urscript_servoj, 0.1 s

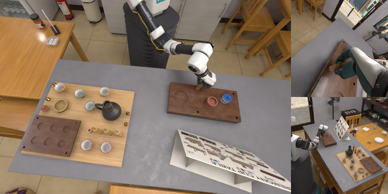R joints 48 -10 81 18 -99 -37, 609 -73 114, 0 0 -100, 64 77 0, 15, tips 16 30 125, 25 59 126, 7 61 125, -10 43 56, -22 42 51. Torso joints 348. Base. Camera 737 -580 791, -32 24 -91, 56 83 3
servoj([0.8359, -0.1825, 1.4160, 0.3155, -1.7315, -0.6452])
rq_move(215)
set_thumb([0.016, 0.030, 0.125])
set_index([0.025, 0.059, 0.126])
set_middle([0.007, 0.061, 0.125])
set_ring([-0.010, 0.043, 0.056])
set_little([-0.022, 0.042, 0.051])
set_torso([0.348])
set_base([0.000, 0.000, 0.0000])

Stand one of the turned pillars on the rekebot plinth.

servoj([0.8341, -0.1823, 1.4144, 0.3154, -1.7291, -0.6471])
rq_move(201)
set_thumb([0.016, 0.027, 0.125])
set_index([0.025, 0.063, 0.126])
set_middle([0.008, 0.065, 0.125])
set_ring([-0.010, 0.044, 0.056])
set_base([0.000, 0.000, 0.0001])
